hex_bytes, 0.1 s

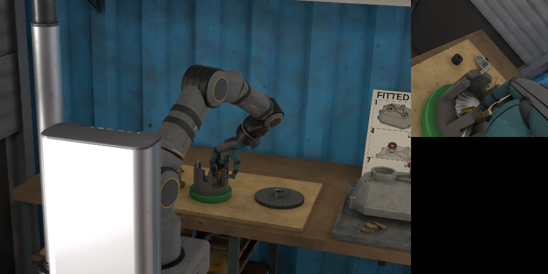R 62 678 1753, -5 100 2, -94 -5 35, 25, tips 13 13 104, 13 64 105, 6 37 54. Base. Camera 760, 1 31 95, 100 -2 0

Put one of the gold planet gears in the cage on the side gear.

800800800800800800E0B7FB7D98067FA820806800800800800800800
